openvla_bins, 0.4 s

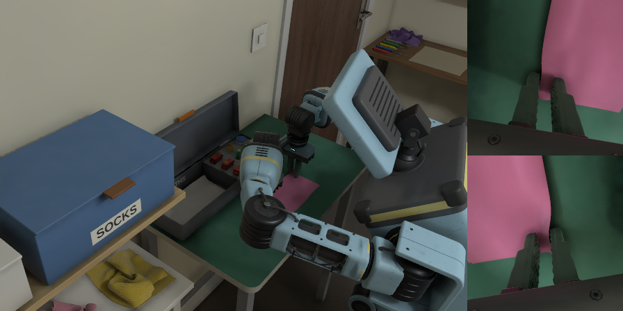R 199 57 1565, -3 82 57, -80 -36 48, 14. L 84 140 1440, -4 82 57, 79 37 -48, 14. Base. Camera 966, 6 -81 -59

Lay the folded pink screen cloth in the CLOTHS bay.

130 129 126 128 128 128 15 130 129 126 128 128 128 17 128 128 128
